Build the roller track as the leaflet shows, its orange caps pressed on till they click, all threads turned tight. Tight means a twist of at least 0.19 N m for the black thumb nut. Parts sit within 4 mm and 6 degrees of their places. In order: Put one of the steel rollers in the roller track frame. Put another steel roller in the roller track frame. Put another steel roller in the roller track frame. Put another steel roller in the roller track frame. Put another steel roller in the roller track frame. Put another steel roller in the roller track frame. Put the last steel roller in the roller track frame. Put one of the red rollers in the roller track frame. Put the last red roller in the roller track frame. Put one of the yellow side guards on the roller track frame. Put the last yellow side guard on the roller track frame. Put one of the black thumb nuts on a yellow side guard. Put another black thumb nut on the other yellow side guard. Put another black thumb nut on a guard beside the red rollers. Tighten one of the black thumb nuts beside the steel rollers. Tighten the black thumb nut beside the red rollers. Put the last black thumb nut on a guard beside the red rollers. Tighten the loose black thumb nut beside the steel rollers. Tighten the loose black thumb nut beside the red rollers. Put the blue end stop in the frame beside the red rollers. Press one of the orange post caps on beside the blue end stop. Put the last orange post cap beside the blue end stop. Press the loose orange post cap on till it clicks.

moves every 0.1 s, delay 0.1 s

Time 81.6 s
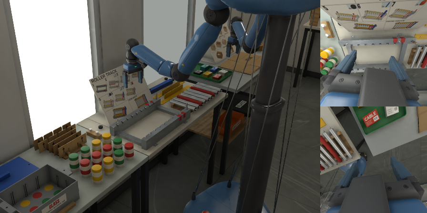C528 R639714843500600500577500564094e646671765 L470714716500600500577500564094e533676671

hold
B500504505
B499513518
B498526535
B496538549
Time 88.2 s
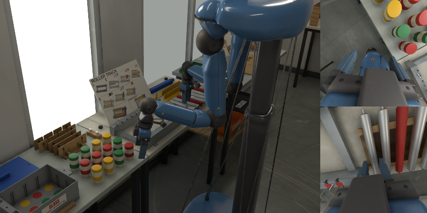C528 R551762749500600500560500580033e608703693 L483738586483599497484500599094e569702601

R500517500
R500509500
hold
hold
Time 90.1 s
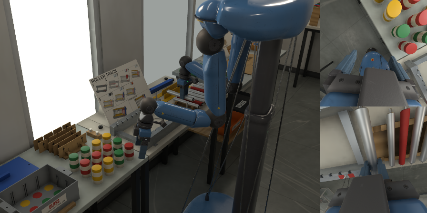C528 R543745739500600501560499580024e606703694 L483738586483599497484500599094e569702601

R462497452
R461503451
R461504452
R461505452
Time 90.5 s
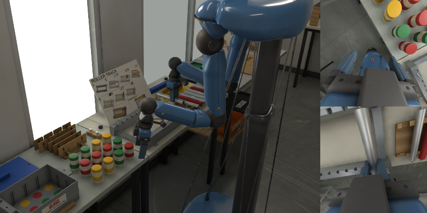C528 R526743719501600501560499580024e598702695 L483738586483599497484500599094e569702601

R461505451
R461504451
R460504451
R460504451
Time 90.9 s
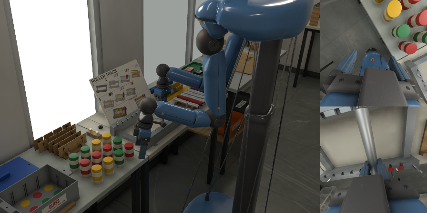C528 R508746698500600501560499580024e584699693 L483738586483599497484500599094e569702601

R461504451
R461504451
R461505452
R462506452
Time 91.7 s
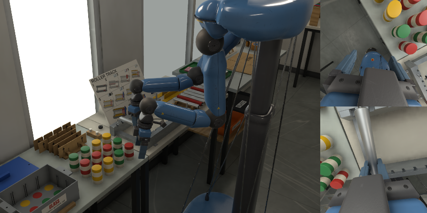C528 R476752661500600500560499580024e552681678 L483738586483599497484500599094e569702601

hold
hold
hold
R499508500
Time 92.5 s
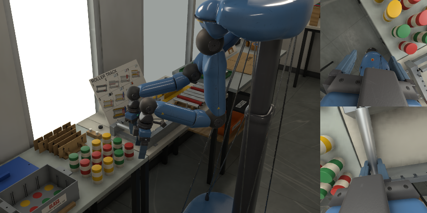C528 R474760659500600500560500580024e548678677 L483738586483599497484500599094e569702601

hold
hold
hold
hold
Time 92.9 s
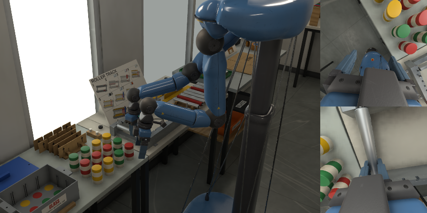C528 R474761659500600500560500580024e548678677 L483738586483599497484500599094e569702601

hold
R500500500500500500510
R501500500500500500509
hold
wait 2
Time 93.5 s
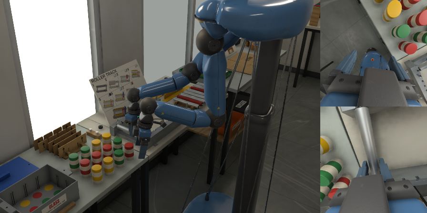C528 R474761659500600500560500580034e548678677 L483738586483599497484500599094e569702601

hold
hold
hold
hold
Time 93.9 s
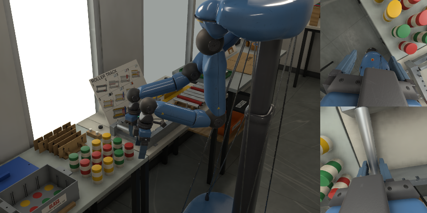C528 R474761659500600500560500580033e548678677 L483738586483599497484500599094e569702601

hold
R501486502
R504473506
R514475519
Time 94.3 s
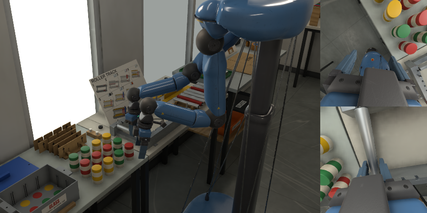C528 R474757659500600500560500580033e551681678 L483738586483599497484500599094e569702601

R526483532
R535491542
R538498548
R539501550
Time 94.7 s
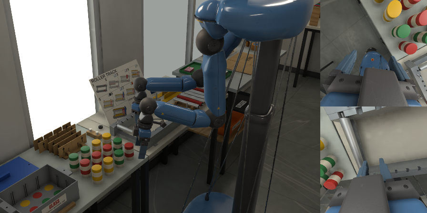C528 R487751674499600500560501580033e568693687 L483738586483599497484500599094e569702601

R539501550
R540501550
R540501550
R539501550
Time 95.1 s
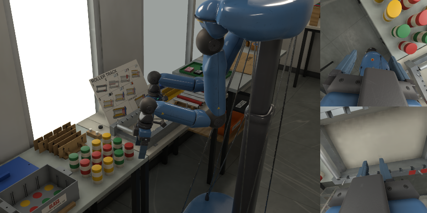C528 R505751695499600499560501580033e587700693 L483738586483599497484500599094e569702601

R539501550
R539501550
R539501550
R540501550
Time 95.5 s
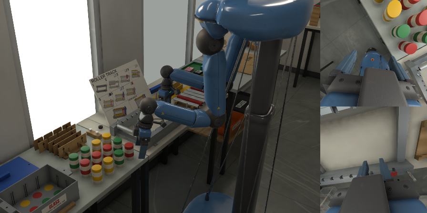C528 R522751716499600499560501580033e600702695 L483738586483599497484500599094e569702601

R540501549
R539500550
R539500550
R539501549
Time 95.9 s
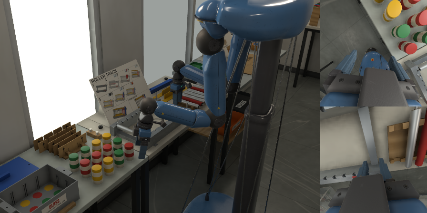C528 R540751737499600499560501580033e607703694 L483738586483599497484500599094e569702601

R537501547
R530501540
R522500529
R512500515
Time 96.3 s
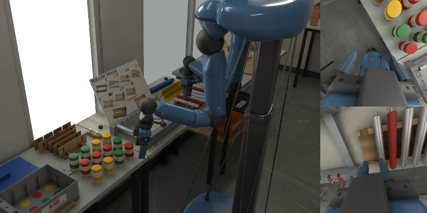C528 R555751755499600499560501580033e606703695 L483738586483599497484500599094e569702601

R504500505
R501500501501499500500
hold
hold
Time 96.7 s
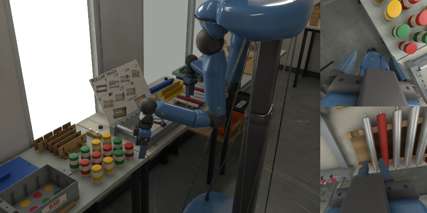C528 R557751757500600500560500580033e607703695 L483738586483599497484500599094e569702601

R500511499
R501522499500501500500
R501527499
R501529499
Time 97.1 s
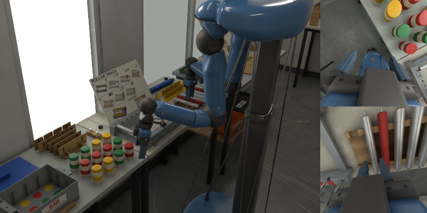C528 R558758757500600500560500580033e607703694 L483738586483599497484500599094e569702601

R501525499
R500518500
R500509500
R500503500
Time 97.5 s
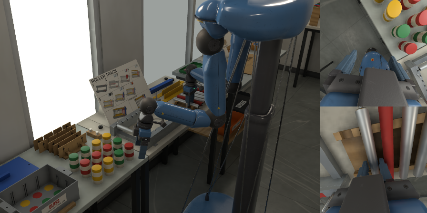C528 R558768757500600500560500580033e607703694 L483738586483599497484500599094e569702601

hold
R500499500500500500467
hold
hold
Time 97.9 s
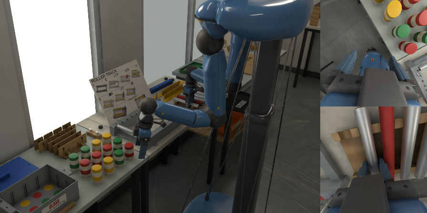C528 R558768757500600500560500580033e607703694 L483738586483599497484500599094e569702601

hold
R500500500
hold
hold
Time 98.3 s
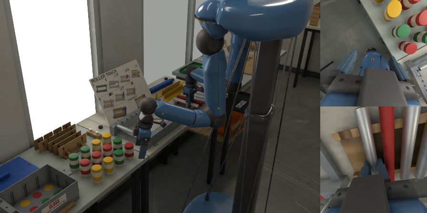C528 R558768757500600500560500580024e607703694 L483738586483599497484500599094e569702601

hold
R499485499
R498468497
R493455492
R487449484
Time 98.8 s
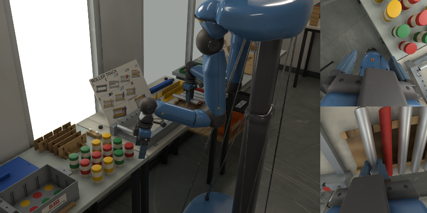C528 R556756755500600500560500580024e608703694 L483738586483599497484500599094e569702601

R478455472
R470468462
R464484456
R462497453
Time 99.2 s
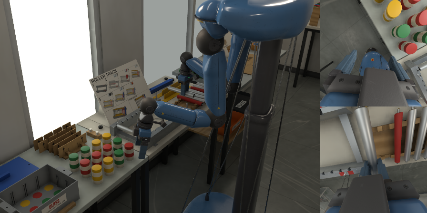C528 R544741741500600501560499580024e606703694 L483738586483599497484500599094e569702601

R462504451499500500500
R461506451
R461506452
R461506451
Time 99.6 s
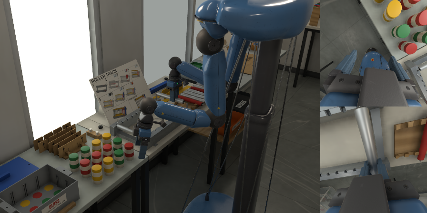C528 R526744720501600501560499580024e600702695 L483738586483599497484500599094e569702601

R461506451
R461506451
R460506451
R461507452
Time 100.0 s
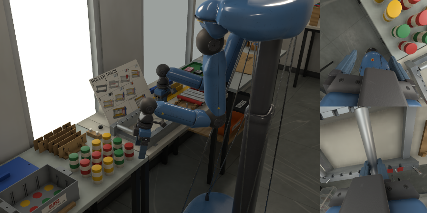C528 R508747699501600501560499580024e587700694 L483738586483599497484500599094e569702601

R461507452
R461507451
R461507452
R463508454
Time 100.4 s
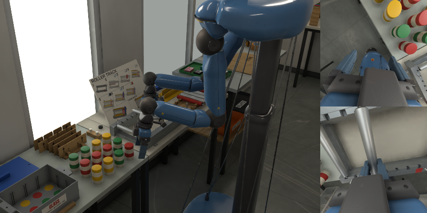C528 R491750679501600500560499580024e570694688 L483738586483599497484500599094e569702601

R470509462
R479508473
R489505487
hold
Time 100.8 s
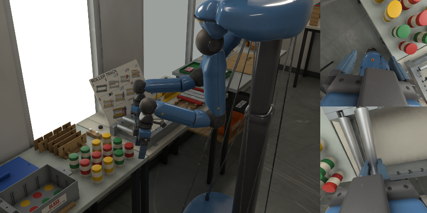C528 R480754667500600500560500580024e558687682 L483738586483599497484500599094e569702601

hold
R501499500
hold
hold
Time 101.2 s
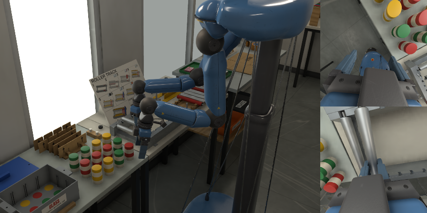C528 R481754667500600500560500580024e559687682 L483738586483599497484500599094e569702601

R500500499
R499499499
hold
R500499500
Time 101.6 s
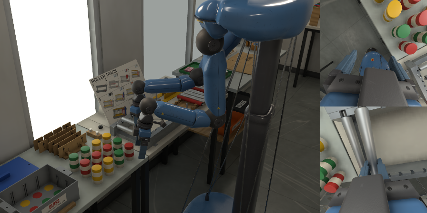C528 R480754667500600500560500580024e558687682 L483738586483599497484500599094e569702601

hold
hold
R501508500
R502516500
R502516500
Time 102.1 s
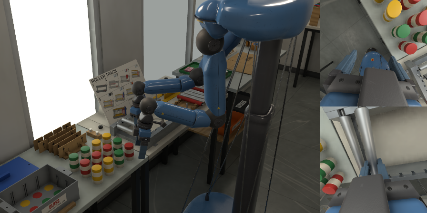C528 R481758667500600500560500580024e558687682 L483738586483599497484500599094e569702601

R501512500
R500507500
hold
hold
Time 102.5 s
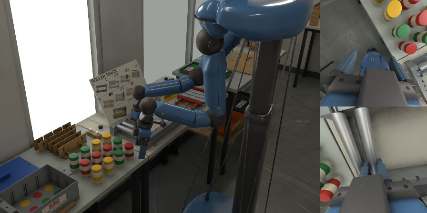C528 R481761667500600500560500580024e558686682 L483738586483599497484500599094e569702601

hold
R500500500500500500510
R500500500500500500509
hold
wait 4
